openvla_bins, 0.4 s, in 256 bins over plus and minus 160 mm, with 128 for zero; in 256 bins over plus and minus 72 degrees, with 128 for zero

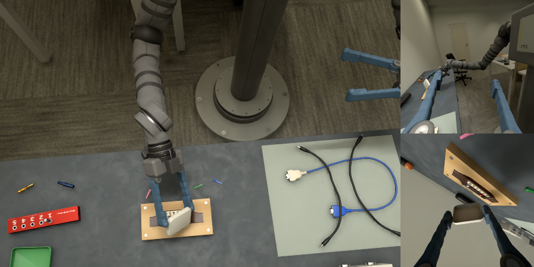R -63 209 884, 21 96 17, 68 -27 68, 79. L 351 -140 791, -99 -12 13, 17 -80 58, 124. Camera 1001, -1 -32 -95

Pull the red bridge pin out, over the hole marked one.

133 118 141 138 173 136 141 128 128 128 128 128 128 255
